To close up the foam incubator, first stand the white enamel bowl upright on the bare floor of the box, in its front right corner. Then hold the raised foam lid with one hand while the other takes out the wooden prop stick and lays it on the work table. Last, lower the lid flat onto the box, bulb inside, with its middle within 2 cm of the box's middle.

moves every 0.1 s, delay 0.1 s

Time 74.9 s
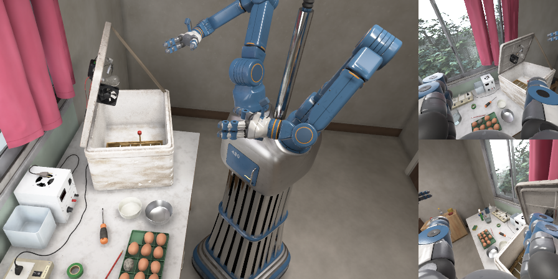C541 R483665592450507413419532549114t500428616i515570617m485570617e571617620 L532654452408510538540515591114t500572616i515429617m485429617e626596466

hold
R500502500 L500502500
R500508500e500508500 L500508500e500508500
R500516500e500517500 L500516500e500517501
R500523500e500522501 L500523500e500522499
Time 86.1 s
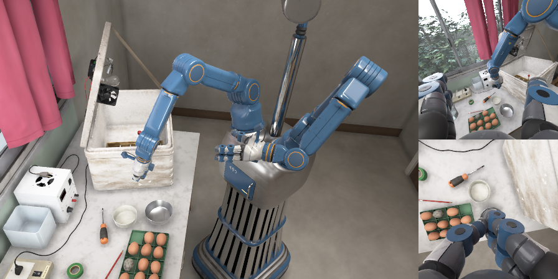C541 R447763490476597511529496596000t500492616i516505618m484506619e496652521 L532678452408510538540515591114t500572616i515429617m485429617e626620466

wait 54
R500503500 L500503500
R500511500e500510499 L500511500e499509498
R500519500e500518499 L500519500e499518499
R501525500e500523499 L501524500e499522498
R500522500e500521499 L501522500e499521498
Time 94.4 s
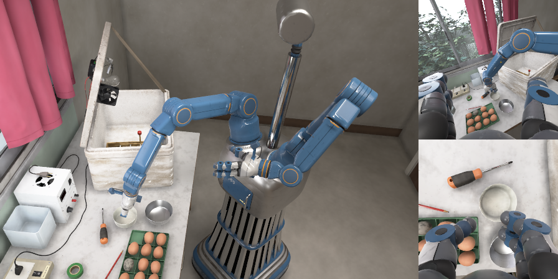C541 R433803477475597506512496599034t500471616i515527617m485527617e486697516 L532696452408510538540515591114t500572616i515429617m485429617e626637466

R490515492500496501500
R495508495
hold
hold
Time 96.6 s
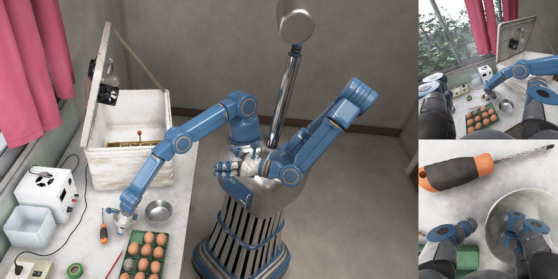C541 R427831475474596505507497600030t500473616i515526618m485525617e487733515 L532696452408510538540515591114t500572616i515429617m485429617e626637466

Rt500505500i500494500m500495500
Rt500505500m500495500
Rt500505500i500494500m500495500
Rt500505500i500494500m500494500
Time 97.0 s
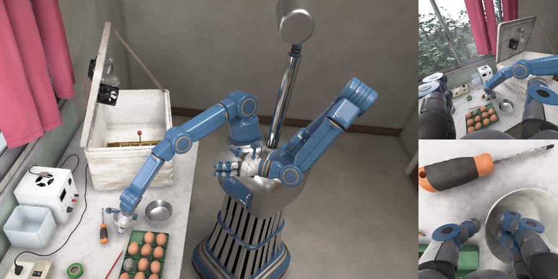C541 R427831475474596505507497600019t500478616i515520618m485520618e487733515 L532696452408510538540515591114t500572616i515429617m485429617e626637466

Rt500505500i500494500m500494500
Rt500505500i500493501m500494500
Rt500505500i500492502m500493502
Rt500505500i500492501m500493502
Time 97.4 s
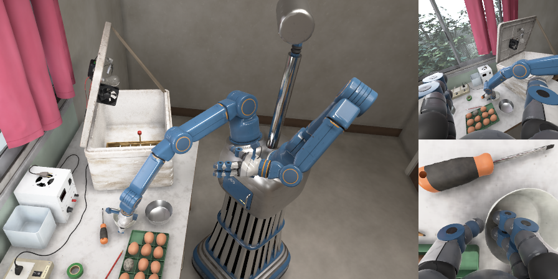C541 R427831475474596505507497600009t500483616i515515619m485515618e487733515 L532696452408510538540515591114t500572616i515429617m485429617e626637466

Rt500505500i500492499m500493501
Rm500498499
Rt500505497m499494496
Rt500508494i500492496m499490494
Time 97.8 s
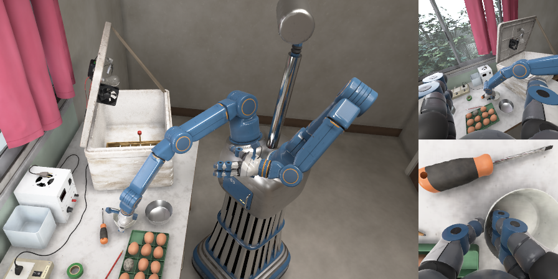C541 R427830475474596505508496600002t500486617i515511621m486512621e487732515 L532696452408510538540515591114t500572616i515429617m485429617e626637466

R501499500t500511491i500489494m499487492
R501490500i500490494
R500479500t500510494i500492496m498488495
R500468501t500508496i501494498m498491497
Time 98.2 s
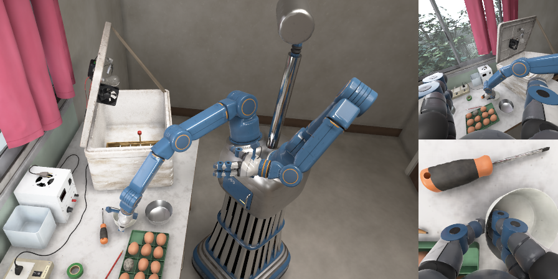C541 R427828475474596506508496600000t500488615i515509620m486511620e486730514 L532696452408510538540515591114t500572616i515429617m485429617e626637466

R502460502i501493497m498490496
R505455505500502500500i501491496m499489495
R509453509500503499500t500509495i502490495m499489494
R513452512500504499500t500510494i502489495m499488494
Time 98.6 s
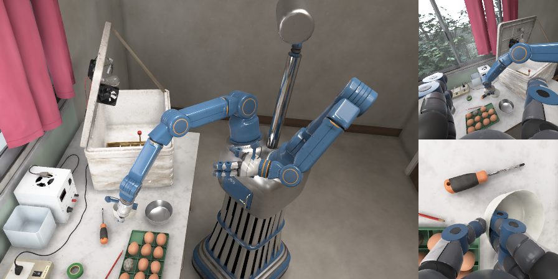C541 R429811476474596506509497600000t500487616i514510620m485510621e484711516 L532696452408510538540515591114t500572616i515429617m485429617e626637466

R515452514500505500500t500511493m499488493e508446507
R517453515500505500500e512448507
R517453516501506499500m498487493
R517452516501506499500
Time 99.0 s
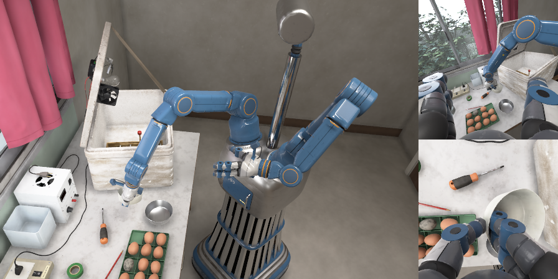C541 R435790482475596507516497599000t500488616i515509620m486510620e487687520 L532696452408510538540515591114t500572616i515429617m485429617e626637466

R516453516501505500500
R516455515501505500500
R515459513500505499500
R511468510500504499500
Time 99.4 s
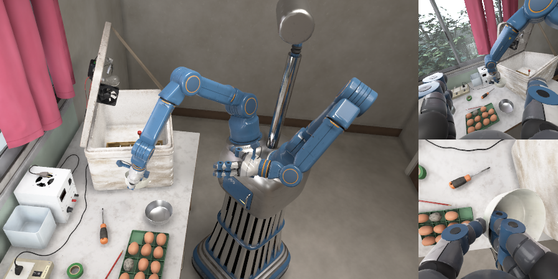C541 R443770489475596509524497597000t500488616i515509620m486510621e493669527 L532696452408510538540515591114t500572616i515429617m485429617e626637466

R507479508
R504489504501501500500
hold
hold
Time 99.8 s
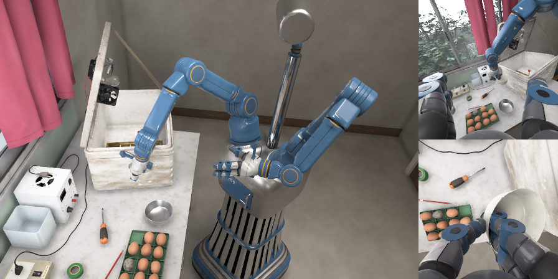C541 R445763492476596510527497596000t500488616i515509620m486510621e497661532 L532696452408510538540515591114t500572616i515429617m485429617e626637466

hold
R499493509500502499500i503491496m497486493
R499485520500504499500
R498476531499505499500
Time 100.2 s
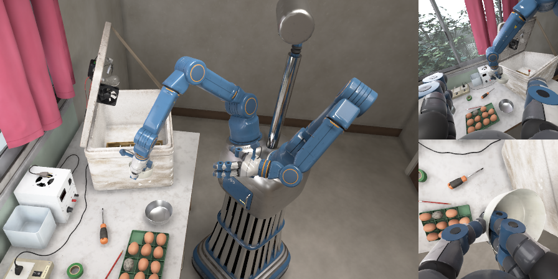C541 R445761494477597510529497596000t500488616i515509620m485510621e497660533 L532696452408510538540515591114t500572616i515429617m485429617e626637466

R498471539499507499500
R496472546500508500500e513479531
R494476549500508500500e513482530
R492484551500509501500
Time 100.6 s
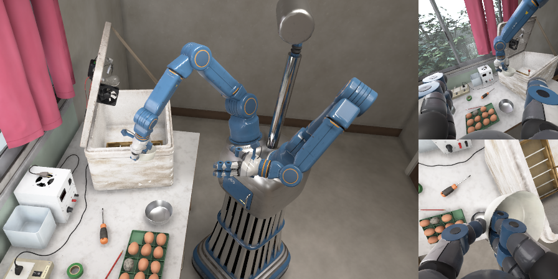C541 R444750512478597511538498592000t500488616i515510621m485509620e501652546 L532696452408510538540515591114t500572616i515429617m485429617e626637466

R489493553500509502500
R487502553500509503500
R486509552500508504500
R485512552501508505500
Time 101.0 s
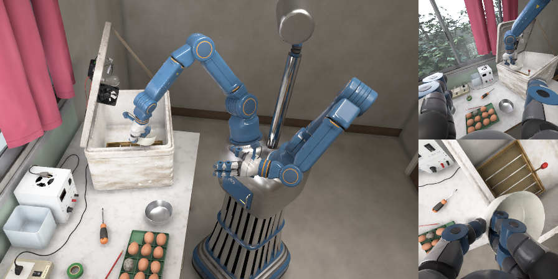C541 R439748535476596514551500586000t500488616i514510621m485509620e504648558 L532696452408510538540515591114t500572616i515429617m485429617e626637466

R485513551501508505500
R485514551500508505500
R485514551500508505500
R485514551501508505500
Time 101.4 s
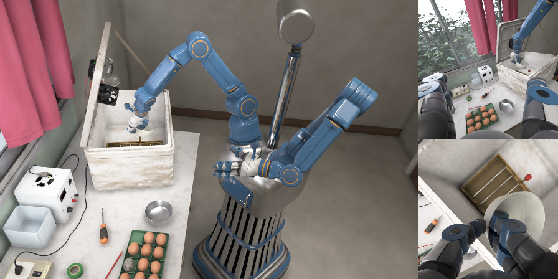C541 R433754557471594517560504580000t500488616i514510621m485509620e503649563 L532696452408510538540515591114t500572616i515429617m485429617e626637466

R485514551501508505500
R485514551500508505500
R485514551500508505500
R486514551501508505500t500510494i505490495e486514507
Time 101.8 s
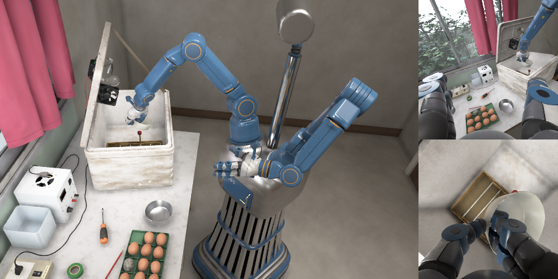C541 R427760580467592522569508572000t500488616i514510621m485509620e498653568 L532696452408510538540515591114t500572616i515429617m485429617e626637466

R485514551501508505500e485516509
R485515550501508505500
R487518550500508504500
R491523547499508502500
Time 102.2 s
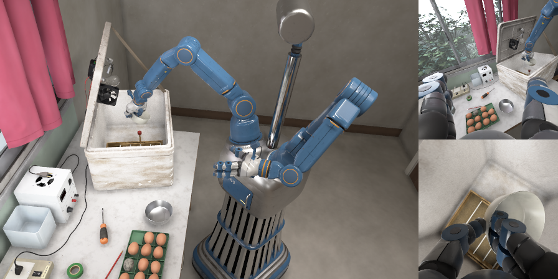C541 R421767602464589527577512563000t500487616i515510621m485509620e492660573 L532696452408510538540515591114t500572616i515429617m485429617e626637466

R496529543499508500500
R502535535499508497500
R506539529498507494500
R510542524497507493500
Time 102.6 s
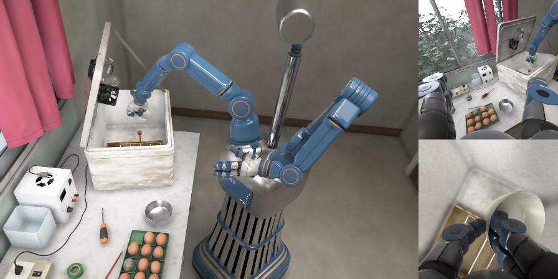C541 R420781619469591529584511553000t500487616i515510620m485509620e486673584 L532696452408510538540515591114t500572616i515429617m485429617e626637466

R512543520497507492500e493537527
R513543518497506491500
R513543518497506491500
R511542516498505492500m497486492
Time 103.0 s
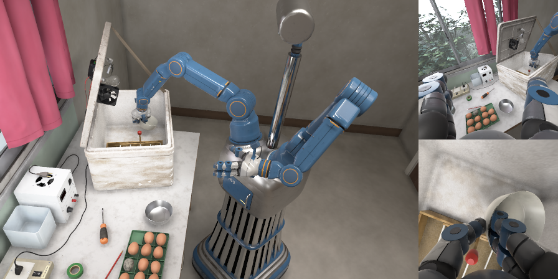C541 R425800628484595527590502544000t500487616i515510620m485509620e483689595 L532696452408510538540515591114t500572616i515429617m485429617e626637466

R509538513498505494500e499539515
R506530508499503497500
R503523504500501499500
R501518500
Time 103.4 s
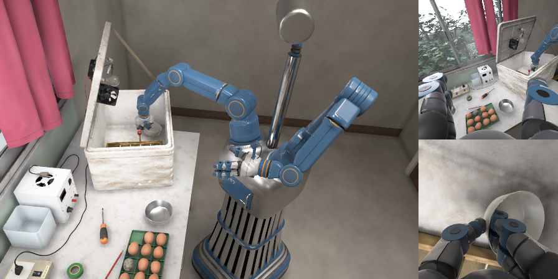C541 R429816633493596525592497538000t500487616i515510620m485509620e482705602 L532696452408510538540515591114t500572616i515429617m485429617e626637466

R500516500500500500500
R500514500
R501513500
R501508500t500508495i505496498m497489494
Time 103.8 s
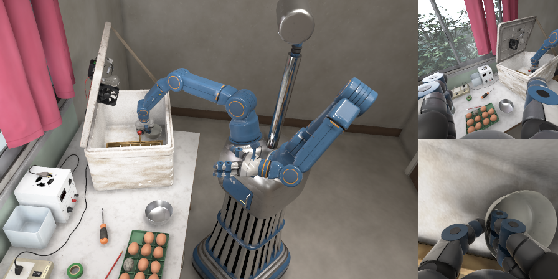C541 R429823633493597525592496538000t500486616i515509620m485509620e481712602 L532696452408510538540515591114t500572616i515429617m485429617e626637466

hold
Rt500510493i505495497m496488493
Rt500512492i505494497m496487492
Rt500510495i502495498m498490495
Rt500504499i501499500m499497499
Rt500499500i500501500m500501500
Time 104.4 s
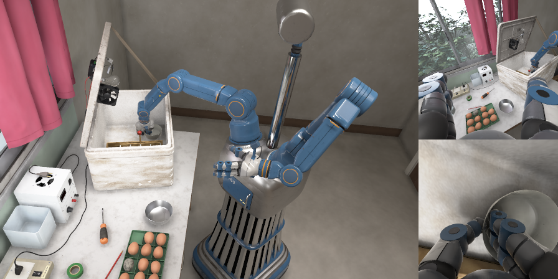C541 R429824633493596526592496538001t500485616i515508620m485509620e481714601 L532696452408510538540515591114t500572616i515429617m485429617e626637466

Rt500499500i500503498m500502497
Rt500498499i500504498m500500495
Rt500498499i501505497m500503496
Rt500495499i501510499m499510498
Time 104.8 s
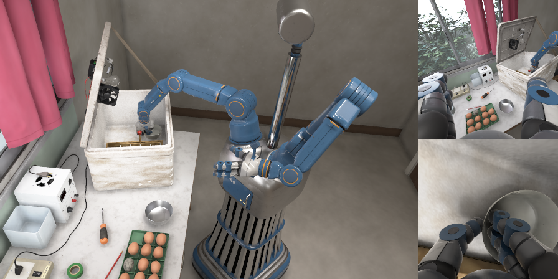C541 R429824633493596525592496538004t500483617i515510619m486509619e481714602 L532696452408510538540515591114t500572616i515429617m485429617e626637466

Rt500489499i500514501m499516500
Rt500491499i500512500
Rt500494500m500510501
Rt500498500m500505501
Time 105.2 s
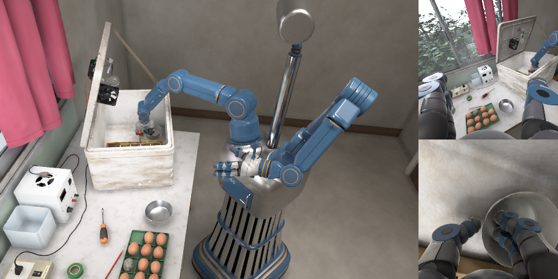C541 R429824633493596525592496538021t500476616i515520618m485520617e481714602 L532696452408510538540515591114t500572616i515429617m485429617e626637466

hold
hold
hold
R500499500 L500498500
R500494500e500495501 L500494500e500494500
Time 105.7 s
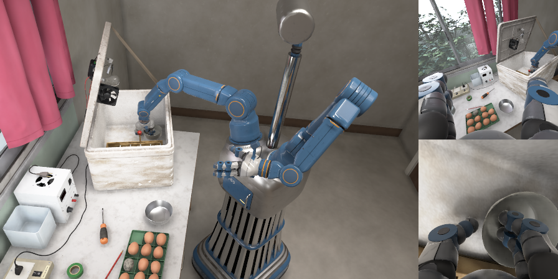C541 R429824633493596525592497538028t500474616i515524617m485524617e481714602 L532696452408510538540515591114t500572616i515429617m485429617e626637466

R500488500e500489501 L500488500e500488499
R500482501e500483500 L500482500e500482499
R501478500e500478500 L500478501e501479501
R500473500e500473500 L501473500e502478504
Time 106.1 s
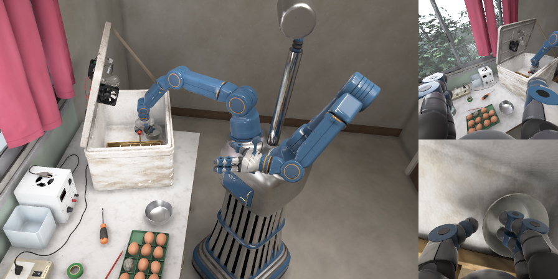C541 R429818633493596525592496538028t500474616i515524617m485525618e481710602 L532689452408510538540515591114t500572616i515429617m485429617e626633466

R500475500e500476500 L501475500e502479503
R501479500e500480500 L501479500e500480501
R501480500e500481500 L500480501e500480500
R500481500e500481500 L500481500e499480499
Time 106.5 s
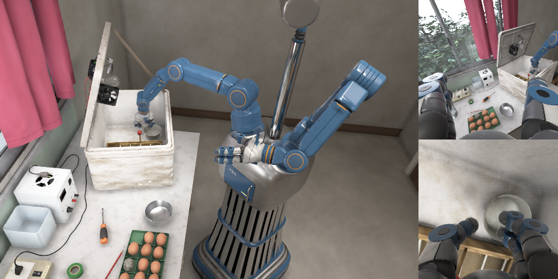C541 R429808633493596525592497538028t500474616i515524617m485525618e481699602 L532679452408510538540515591114t500572616i515429617m485429617e627623468

R500481500e500481500 L500480501e499480499
R500480500e500480500 L500480500e500480499
R500479500e500480500 L500479500e500480500
R500479500e500480500 L500479500e500480500
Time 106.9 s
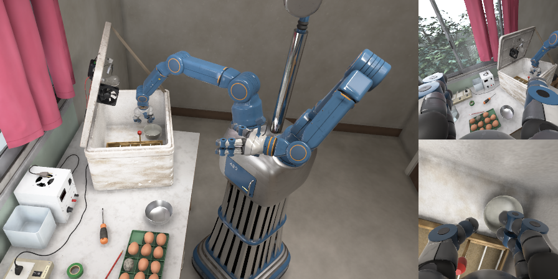C541 R429799633493596525592497538028t500474616i515524617m485525618e481690602 L532670452408510538540515591114t500572616i515429617m485429617e627614467

R501480500e500480500 L501480500e500480500
R501480500e500480500 L500480500e500480499
R500479500e500480500 L500480500e500480500
R500480500e500481500 L500480500e500480500
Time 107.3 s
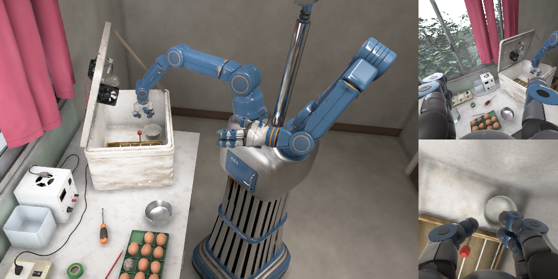C541 R429790633493596525592497538028t500474616i515524617m485525618e481681602 L532661452408510538540515591114t500572616i515429617m485429617e627606467

R500482500e500482500 L501481500e499480499
R500485501e500485500 L500484501e497480496
R500490501e500490500 L500490500e497485496
R500496500e500496500
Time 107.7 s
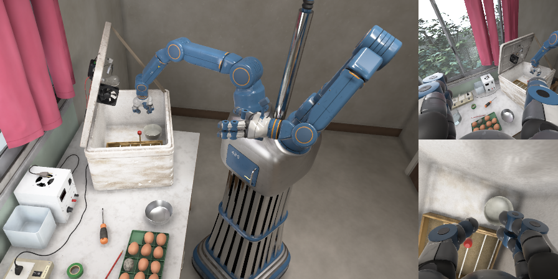C541 R429783633493596525592497538028t500474616i515524617m485525618e481673602 L532654452408510538540515591114t500572616i515429617m485429617e626597467

Re500499500
hold
hold
R500487500t500497500i500503500m500503500 Lt500498500i500504500m500504500
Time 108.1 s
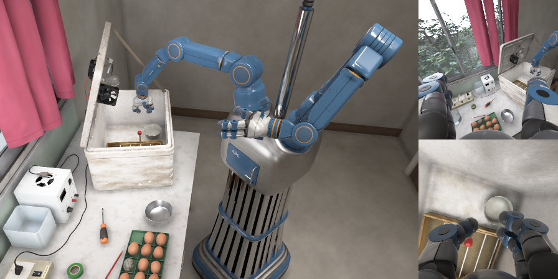C541 R429782633493596525592496538028t500474616i515524617m485525618e481673602 L532654452408510538540515591114t500572616i515429617m485429617e626595466

R501474500i500504500 Lt500491500i500509500m500509500
R502460501501499499500t500497500m500503500 Lt500488500i500512500m500512500
R505453501504497498500i500502500 L500501500t500489500i500511500m500511500
R509457503509494496500 L495507500499501496500t500489499i500511499m500511499
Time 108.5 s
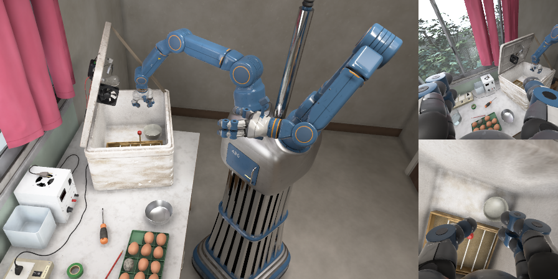C541 R429770633494596527592495539033t500471616i515527617m485527618e482663602 L532654452408510538540515591101t500563616i515439618m485439618e626595466

R514466505513492494500 L488515500498502492500t500489500i500511500m500511500
R515475505514490493500e495475473 L479524500497502487500t500489500i500511500m500511500
R515480505515490493500e494481471 L473531500497503484500t500488500i500512500m500512500
R516482505515490493500e495484471 L470534500495503482500t500489500i500512500m500512500
